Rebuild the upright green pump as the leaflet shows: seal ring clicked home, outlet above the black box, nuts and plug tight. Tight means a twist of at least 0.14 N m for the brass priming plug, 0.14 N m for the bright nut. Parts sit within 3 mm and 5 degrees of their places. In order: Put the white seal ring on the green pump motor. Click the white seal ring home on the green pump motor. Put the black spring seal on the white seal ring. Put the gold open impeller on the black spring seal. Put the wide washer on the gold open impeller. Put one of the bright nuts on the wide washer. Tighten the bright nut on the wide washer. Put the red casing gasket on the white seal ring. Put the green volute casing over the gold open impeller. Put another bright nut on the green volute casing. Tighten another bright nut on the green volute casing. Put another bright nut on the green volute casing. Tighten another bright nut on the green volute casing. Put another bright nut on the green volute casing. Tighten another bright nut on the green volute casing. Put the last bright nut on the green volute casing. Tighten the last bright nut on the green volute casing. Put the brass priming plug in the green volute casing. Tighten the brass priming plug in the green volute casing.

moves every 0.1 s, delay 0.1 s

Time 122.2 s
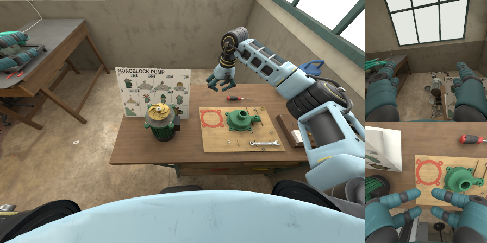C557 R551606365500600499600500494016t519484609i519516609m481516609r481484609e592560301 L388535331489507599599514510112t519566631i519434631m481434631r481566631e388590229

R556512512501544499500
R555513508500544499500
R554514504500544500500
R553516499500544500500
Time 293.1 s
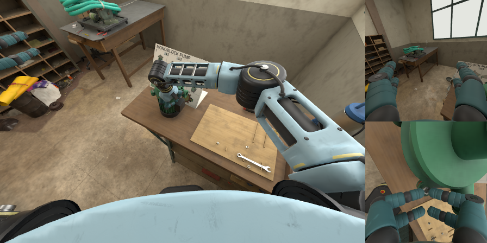C557 R490619358514595527569471566003t519491609i519511610m481508609r481492609e549551309 L388535331489507599599514510112t519566631i519434631m481434631r481566631e389590229

Ri500498499m500499500r500500501
R502501499501503501500t500507494i500488490m500491492r500509492
R499502498503519505500t500513489i500480480m500483482r500517482
R497502496506537510500t500516484i500476471m500479475r500521475
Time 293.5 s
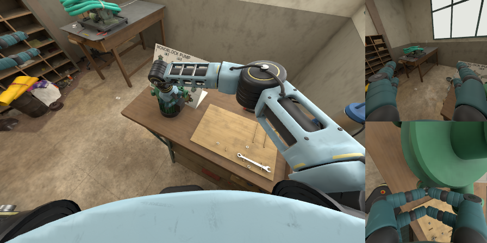C557 R490619358514595527573471562002t519491609i519510611m481505607r481495607e549551309 L388535331489507599599514510112t519566631i519434631m481434631r481566631e389590229

R494502496507552515500m500481478r500519478
R492503496509559517500r500519479
R491502498509562518500i500475471m500481480
R492502499509560517500t500513489i500479479m500485486r500516485
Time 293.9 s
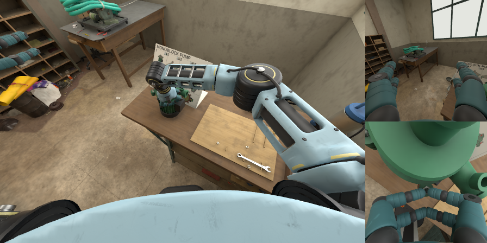C557 R488619357515595527597480516002t519491609i519510610m481505606r481496606e548552309 L388535331489507599599514510112t519566631i519434631m481434631r481566631e389590229

R494501500506544513500t500505497i500492495m500494496r500506496
R498501499504523507500t500499500i500502501m500501500r500499500
R503501498499492499500t500497499i500504500m500503499r500497499
R507500498495466491500i500504501m500502499r500498499
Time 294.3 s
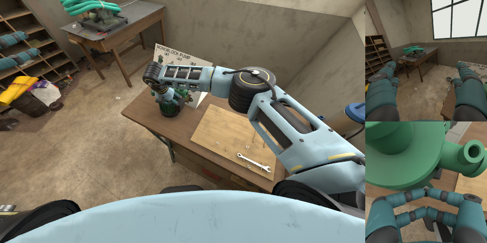C557 R486620357515595527596492474004t519490609i519510609m481507607r481493607e545554308 L388535331489507599599514510112t519566631i519434631m481434631r481566631e389590229

R510499499492449486500
R511498500491441483500
R511497502491438483500
R510497503491441484500t500504501i500493499m500498503r500503503
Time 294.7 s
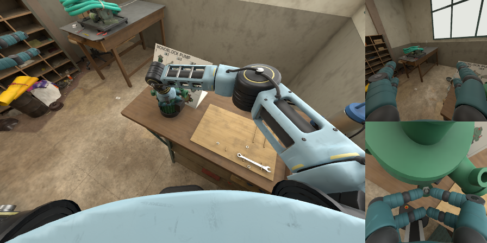C557 R488619357515595527592477533009t519488608i519513611m481508606r481492607e548552309 L388535331489507599599514510112t519566631i519434631m481434631r481566631e389590229

R507497503494457488500
Rt500500501m500497502r500503502
R503499500498489497500t500502498i500495496m500497498r500503498
R502500499499499500500i500495495
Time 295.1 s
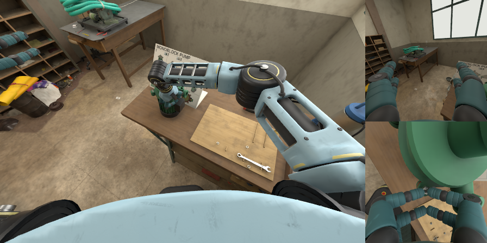C557 R490619358514595527571471564003t519490609i519510611m481507610r481494610e549551309 L388535331489507599599514510112t519566631i519434631m481434631r481566631e388590229

R499501497502517505500t500504498i500494495m500495496r500505496
R496502495506537510500i500493494r500505496
R493502495508552514500t500504498i500492494m500495496e494510497
R492502496509559517500t500505498m500494496r500506496
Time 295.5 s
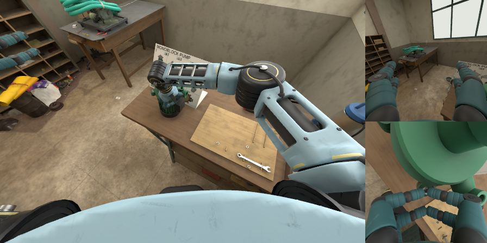C557 R489619357515595527588475540003t519490609i519510610m481506608r481494609e548552309 L388535331489507599599514510112t519566631i519434631m481434631r481566631e389590229

R491502497509562518500t500505497i500491493r500506495
R491502499509560517500t500504498i500493495m500495497r500505497
R494502500507544513500t500501499i500497498m500498499r500502499
R497501499504523507500t500499499i500501500m500501500r500499500
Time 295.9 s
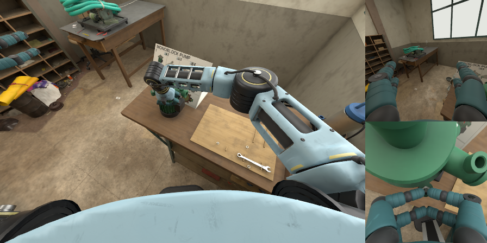C557 R486619357515595527597491478003t519490609i519510610m481506609r481494609e546555308 L388535331489507599599514510112t519566631i519434631m481434631r481566631e389590229

R502501499499492498500t500497499i500503500m500503500r500497500
R506500498495466491500
R510499499492449486500t500499500i500503501
R511498500491441483500t500501500
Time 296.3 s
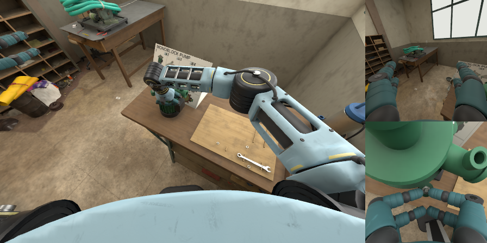C557 R487620357514595527599485499008t519487608i519512610m481509609r481492609e547554308 L388535331489507599599514510112t519566631i519434631m481434631r481566631e389590229

R511497502491438482500
R511497503491441483500t500504500i500494499m500495500r500504500
R507497502493457488500t500499501
R505498501t500499501i500494499
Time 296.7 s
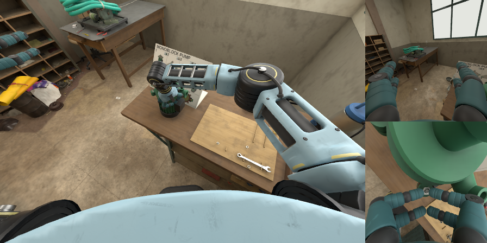C557 R490619358515595527576472558005t519490609i519511610m481507609r481493609e549552309 L388535331489507599599514510112t519566631i519434631m481434631r481566631e389590229

R503499500498489497500t500503498i500494495m500496496r500504496
R501500499500499500500t500511492i500485486m500487487r500514487
R498501497503517505500t500516486i500479476m500480477r500520476
R495501496506537511500t500516484i500477472m500480476r500521475
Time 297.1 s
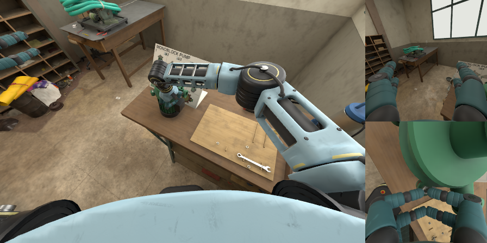C557 R490619358514595527573471562004t519490608i519510610m481505607r481495607e549552309 L388535331489507599599514510112t519566631i519434631m481434631r481566631e388590229

R493502495508552515500t500517484i500476472r500521476
R491502496509559517500m500480478r500520477
R490502498509562518500m500480479r500520478
R491502499509560517500t500513489i500480480m500484485r500516484
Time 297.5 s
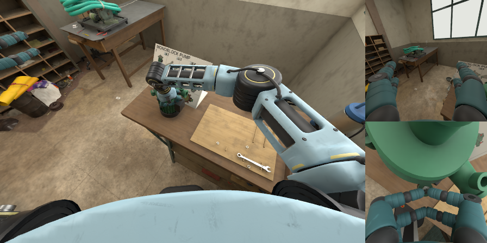C557 R487619357515595527598483508004t519490608i519510611m481504607r481496607e547553309 L388535331489507599599514510112t519566631i519434631m481434631r481566631e388590229

R494502500506544513500t500505497i500492494m500494495r500506495
R495501498504525508500t500494504i500503500m500501500r500499500
R496500498i500506501m500506501r500494501
Rt500493505i500505501
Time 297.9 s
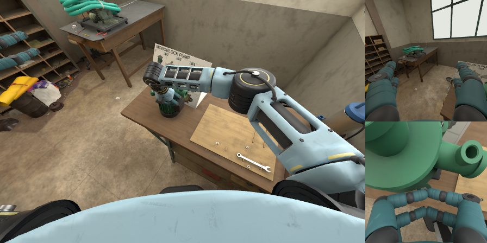C557 R485620357514595527595494470000t519494605i519509609m481506607r481494608e545555308 L388535331489507599599514510112t519566631i519434631m481434631r481566631e388590229

R501501500500501500500
R502500500i500501500
Rr500499500
hold
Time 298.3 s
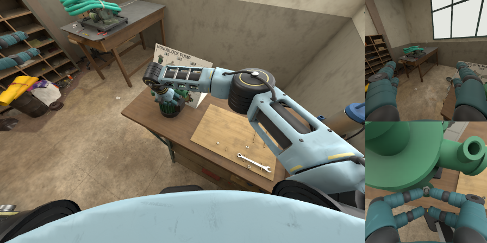C557 R485620357515595527595494469008t519488609i519512610m481511608r481489608e545555308 L388535331489507599599514510112t519566631i519434631m481434631r481566631e388590229

hold
hold
R504499498497482495500m500501500r500499500
R508499498495464490500
R510498498493450486500
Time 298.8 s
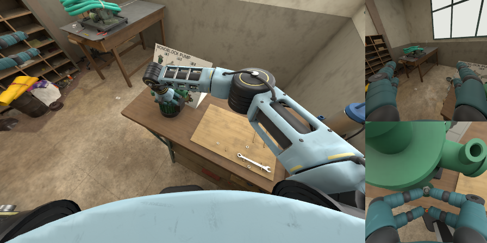C557 R486620357515595527598490483008t519488609i519513610m481511608r481488608e546554308 L388535331489507599599514510112t519566631i519434631m481434631r481566631e389590229

R511498500492445485500
R511498501491443484500
R510497502491445484500
R507498501493460489500
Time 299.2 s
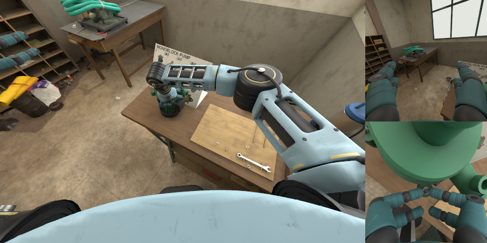C557 R489619357515595527587475543008t519488609i519513610m481512608r481488608e549552309 L388535331489507599599514510112t519566631i519434631m481434631r481566631e389590229

R504498501496477494500t500505500i500494500m500496501r500504501
hold
R502499500500498499500t500501500m500496501r500505500
Rt500499500i500500499m500495501r500505500
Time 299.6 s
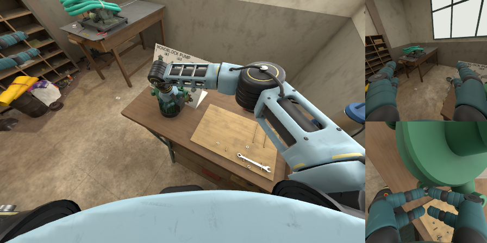C557 R489619358514595527575472560004t519490610i519511611m481508609r481492609e549551309 L388535331489507599599514510112t519566631i519434631m481434631r481566631e388590229

R502501499500500500500t500504497i500493495m500496497r500504497
R501501499t500512491i500484486m500487488r500513488
Rt500510493i500485488m500489489r500511490
Rt500510493i500485487r500510491
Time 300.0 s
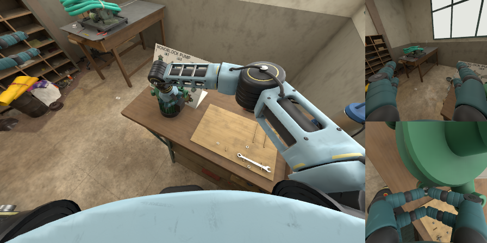C557 R489619358514595527575472560004t519490609i519510610m481505607r481495607e549551309 L388535331489507599599514510112t519566631i519434631m481434631r481566631e388590229

Ri500484486
Rt500511492m500490491r500511491
Ri500483485m500489490
hold
Rt500512491i500482484m500488489r500512489
hold
Rt500512490i500481482m500487488r500513488
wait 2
R501500499501505501500t500513489i500480481m500486487r500514487
R500501498502510503500
R499501498502515504500t500514489i500479479m500485486r500515486
R499501497502517505500
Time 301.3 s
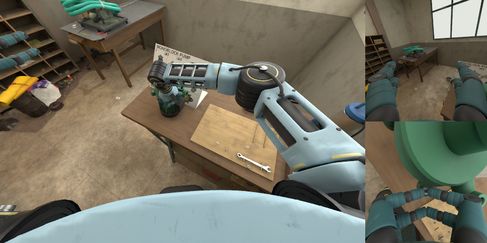C557 R489619358515595527579472555003t519491608i519510610m481505607r481495607e549552309 L388535331489507599599514510112t519566631i519434631m481434631r481566631e389590229

R499501497502518505500t500514489i500478478m500485485r500515485
R499501498503518505500i500478477m500484484r500516484
R499501498503518505500
R499501498503518506500t500514488i500477475m500483483r500516483
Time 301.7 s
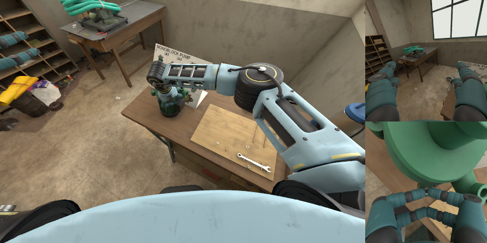C557 R489619357515595527588475540002t519491608i519510610m481505607r481495607e548552309 L388535331489507599599514510112t519566631i519434631m481434631r481566631e389590229

R499501498503519506500
R499501498502518506500i500477474m500483482r500517482
R500501498502514504500
Rt500515486i500476472m500482480r500518481
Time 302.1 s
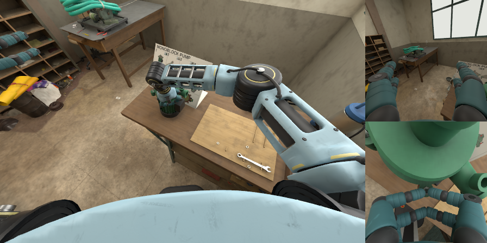C557 R488619357515595527595479522003t519491608i519510610m481505607r481495606e548553309 L388535331489507599599514510112t519566631i519434631m481434631r481566631e389590229

hold
hold
Rt500516485i500475470m500481479r500519479
hold
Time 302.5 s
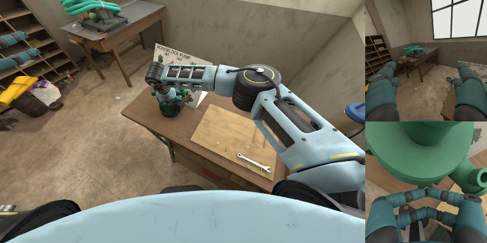C557 R487619357515595528597480516003t519491608i519510610m481505607r481496606e547553308 L388535331489507599599514510112t519566631i519434631m481434631r481566631e389590229

Rt500513490i500479479m500485485r500515485
Rt500505497i500491494m500494496r500506496
Rt500499500i500501500m500501500r500499500
Rt500496500i500504500m500503500r500497500
Rm500503499r500497499
hold
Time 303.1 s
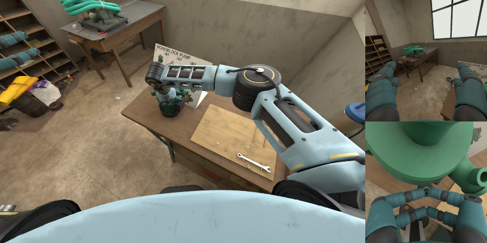C557 R487619357515595527597480515004t519490608i519511610m481507608r481493607e547553309 L388535331489507599599514510112t519566631i519434631m481434631r481566631e389590229

R501500499i500501500m500502500r500498500
Ri500500499m500503501r500497501
Ri500499499m500503502r500496502
R501499499499497500500
R504498500497481495500m500502501
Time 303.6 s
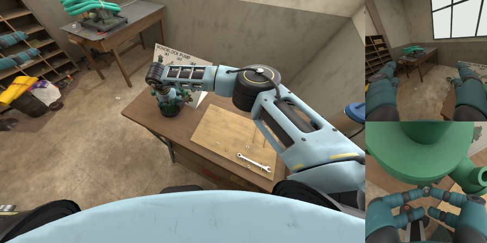C557 R487620357515595527597481515010t519487609i519513610m481511608r481489608e547553309 L388535331489507599599514510112t519566631i519434631m481434631r481566631e389590229

R507498501495466490500
R507498501495467491500
Rt500505500i500494499m500495500r500504500
Rm500495500
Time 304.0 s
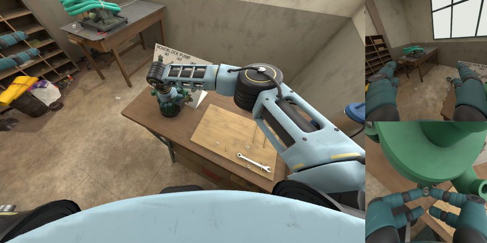C557 R489619357514595527587475543009t519487609i519513610m481512609r481488608e549552309 L388535331489507599599514510112t519566631i519434631m481434631r481566631e389590229

R501499499500498499500t500503501r500504501
Rt500498500i500500499m500495500r500504500
R501500499500500500500r500505501
Rt500504498i500494496m500497498r500503498
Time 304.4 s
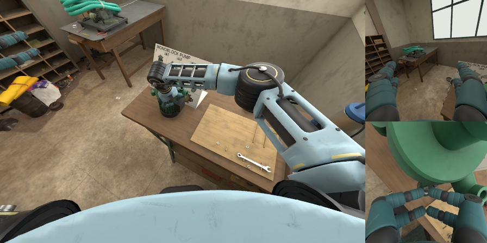C557 R489619357515595527585474547005t519490610i519511610m481507609r481492609e549552309 L388535331489507599599514510112t519566631i519434631m481434631r481566631e389590229

Rt500505498m500498497r500502497
Rt500505498m500497496r500503496
Ri500493496
Ri500492495m500496497r500504497
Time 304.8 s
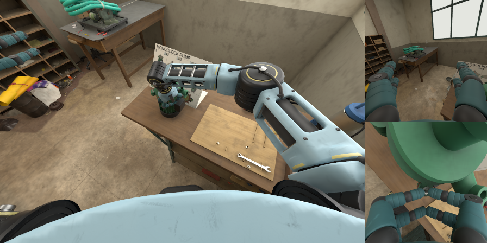C557 R489619357514595527584474547004t519491609i519511610m481506608r481494608e549552309 L388535331489507599599514510112t519566631i519434631m481434631r481566631e389590229

Rt500504497i500491494r500504497
Rt500505497m500495496r500505496
Ri500490493
hold
Rt500506496i500489492m500494496r500506495
hold
R502500499500501500500i500488491m500493495r500507495
R501500499501505501500t500507495i500487490m500492494r500508494
R500501499502510503500
R500501498502514504500t500508495i500486489
R499501498502517505500t500508495i500485488m500491493r500509493
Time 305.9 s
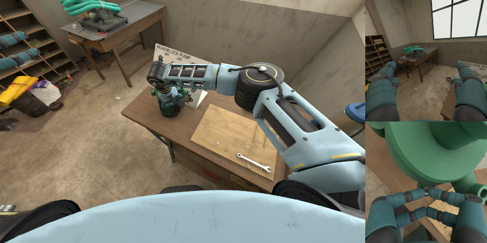C557 R489619357515595527588475541003t519491608i519511610m481505607r481494607e549552309 L388535331489507599599514510112t519566631i519434631m481434631r481566631e389590229

R499501498502518505500
R499501498503518505500t500508494i500485487m500490492r500510492
R499501498503518505500
R498501498503518506500t500509494i500484486m500489491r500511491
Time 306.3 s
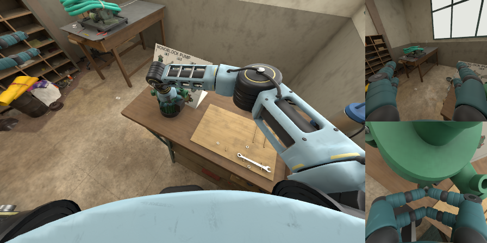C557 R488619357515595527594478525003t519491608i519510610m481505607r481494607e548553309 L388535331489507599599514510112t519566631i519434631m481434631r481566631e389590229

R498501498503519506500
R498501498502519506500t500510493i500483485m500489490r500512490
R498501499502519505500t500510492i500482483m500488489r500512489
R499501499502518505500
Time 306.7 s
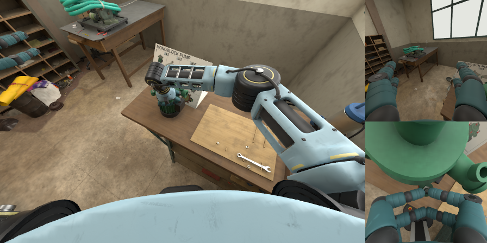C557 R487619357514595527599484504003t519491609i519511610m481505607r481494607e547553308 L388535331489507599599514510112t519566631i519434631m481434631r481566631e388590229

R499501499502513504500t500511491i500481482r500513488
Rt500512491i500481481m500487488
Rt500512490r500514487
Ri500480480m500486487
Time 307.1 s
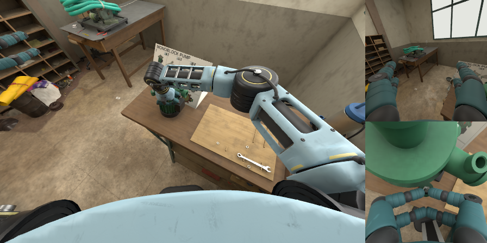C557 R486619357514595527599488490004t519490609i519511610m481504607r481495607e546554308 L388535331489507599599514510112t519566631i519434631m481434631r481566631e389590229

hold
Rt500513489i500479479m500485486r500515486
Rt500510492i500483484m500488489r500512489
R501501499500501500500t500504498i500493496m500496497r500504497
Rt500499500i500501500m500501500r500499500
Rt500496500i500504500m500503500r500497500
hold
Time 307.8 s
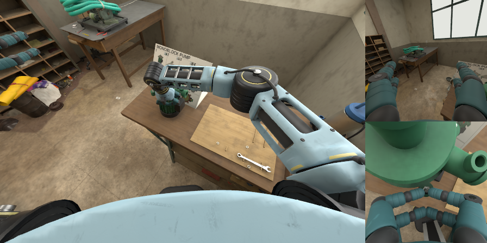C557 R486619357515595527599488489004t519490609i519511610m481505607r481494607e546554308 L388535331489507599599514510112t519566631i519434631m481434631r481566631e388590229

Rt500498500
hold
Rt500501500
R502499498i500499500m500503500r500498500
Ri500499499m500504501r500497501
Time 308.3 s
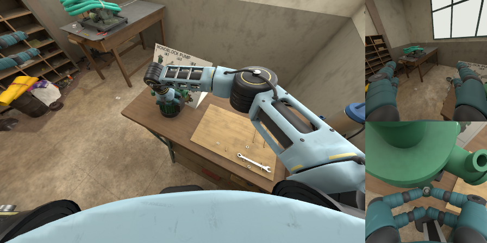C557 R486620357515595527599488489010t519488609i519514610m481508607r481491607e546554308 L388535331489507599599514510112t519566631i519434631m481434631r481566631e389590229

hold
R501497499i500499499m500503502r500498502
R501485499
R501470499r500499501
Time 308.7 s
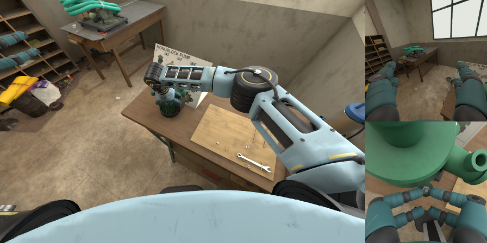C557 R486619357515595527599488489009t519488609i519513609m481512608r481488609e546553308 L388535331489507599599514510112t519566631i519434631m481434631r481566631e389590229

R501455499
R501447499r500499500
R501448498
R502454498
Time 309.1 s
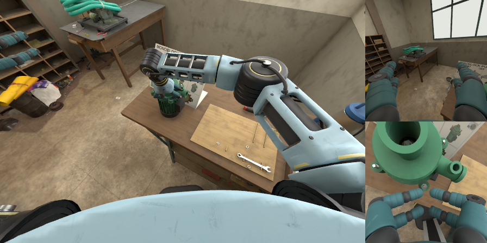C557 R486604357514595527599488489009t519488609i519513609m481512609r481488609e548546309 L388535331489507599599514510112t519566631i519434631m481434631r481566631e389590229

R502463499
R501472499
R501483499
hold
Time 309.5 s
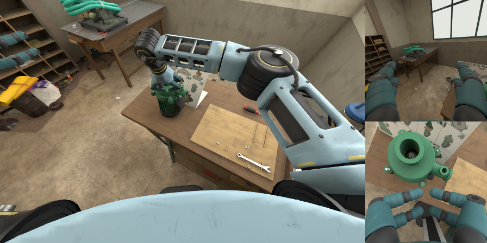C557 R486594357515595527599488489009t519488609i519513609m481512609r481487609e548542309 L388535331489507599599514510112t519566631i519434631m481434631r481566631e389590229

hold
hold
hold
Re499505500
R501499499e497516501
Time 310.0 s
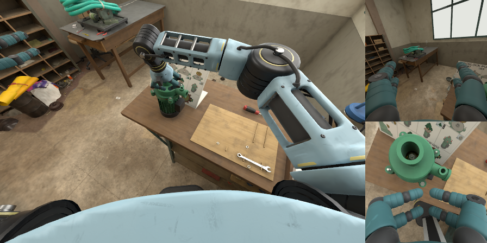C557 R486593357515595527599488489009t519488609i519513609m481512609r481487609e548541308 L388535331489507599599514510112t519566631i519434631m481434631r481566631e389590229

Re497529501 Le501500500
Re495536499
Re491540497
R502500499e489541494
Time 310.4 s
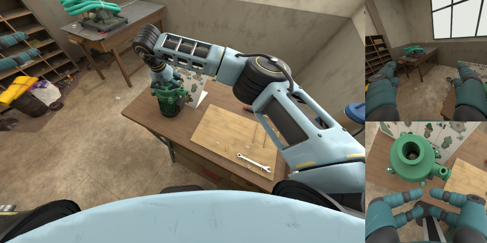C557 R486593357514595527599488489009t519488609i519513609m481512609r481487609e547551308 L388535331489507599599514510112t519566631i519434631m481434631r481566631e389591229

Re485541491
Re485535490
hold
hold
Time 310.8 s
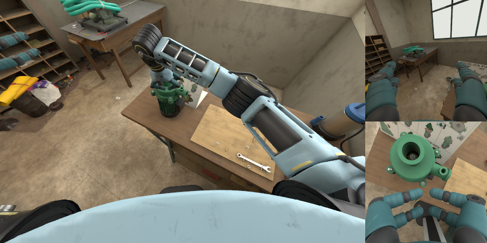C557 R486593357514595527599488489009t519488609i519513609m481512609r481487609e543562306 L388535331489507599599514510112t519566631i519434631m481434631r481566631e389591229

R502500499
hold
hold
hold
